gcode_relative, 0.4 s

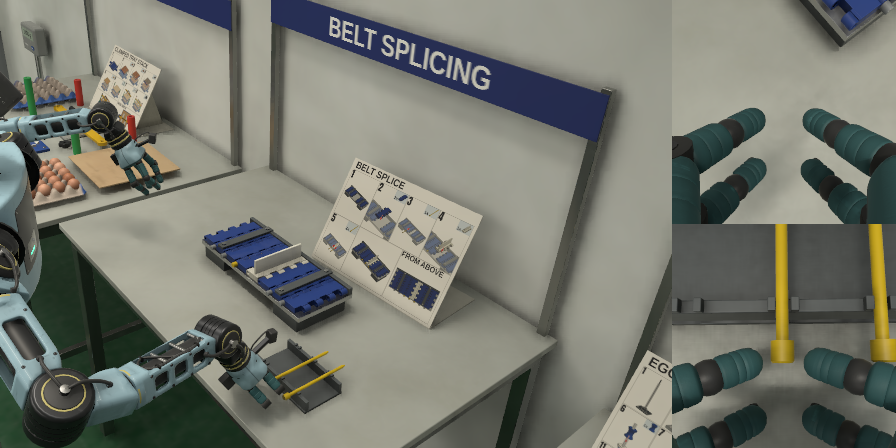R 546 -256 19, 44 20 -87, 40 -92 0, 20, tips 19 -18 109, 19 18 109, -19 18 109, -19 -18 109. L 371 429 169, 49 -13 -86, -25 -97 0, 22, tips 18 19 131, 19 -19 131, -19 -20 131, -19 19 131. Base. Camera 333 -1264 1003, 28 82 -49, 96 -29 6

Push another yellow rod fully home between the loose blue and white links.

T1 G91 G1 X1.5 Y0.3 Z-2.6 A0.0 B0.0 C0.0 S18.3
T1 M100 (thumb) 0.0 2.5 0.0
T1 M100 (index) 0.0 -2.6 -0.1
T1 M100 (middle) 0.0 -2.6 -0.1
T1 M100 (ring) 0.0 2.6 -0.1
T2 G91 G1 X0.0 Y0.0 Z0.0 A0.0 B0.0 C0.0 S22.4
